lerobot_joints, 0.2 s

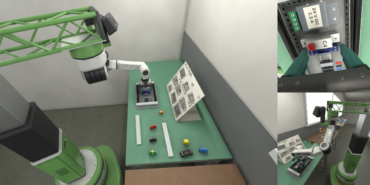R joints -85 67 108 90 -66 -74 100, 696 239 46, 0 0 -100, 93 -37 0, 82. Torso joints 533. Base. Camera 336 -599 877, 24 69 -68, 91 -40 -9
{"j1.pos": -84.7, "j2.pos": 66.9, "j3.pos": 107.6, "j4.pos": 89.6, "j5.pos": -65.7, "j6.pos": -73.6, "j7.pos": 99.7, "grip.pos": 87, "t1.pos": 532.7, "forward.pos": 0.0, "left.pos": 0.0, "turn_left.pos": 0.0}

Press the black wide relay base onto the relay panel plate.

{"j1.pos": -83.5, "j2.pos": 67.5, "j3.pos": 106.6, "j4.pos": 95.9, "j5.pos": -65.4, "j6.pos": -77.1, "j7.pos": 92.8, "grip.pos": 87, "t1.pos": 532.6, "forward.pos": 0.0, "left.pos": -0.1, "turn_left.pos": 0.0}
